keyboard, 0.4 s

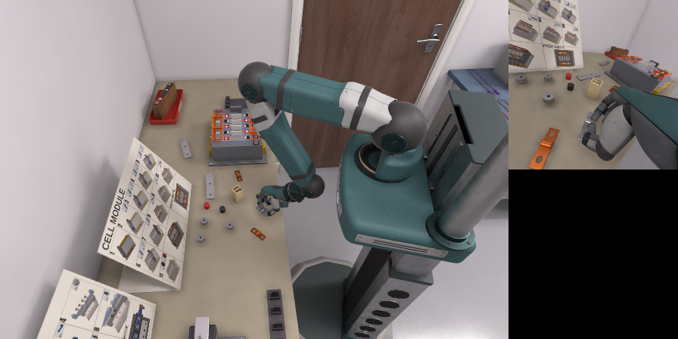R 22 909 629, -34 91 -24, -57 0 82, 0, tips 18 35 106, 19 56 108, 6 44 63. Base. Camera 936, -1 74 67, 100 1 0

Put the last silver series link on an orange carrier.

> a4 r29 w69 e10 x1
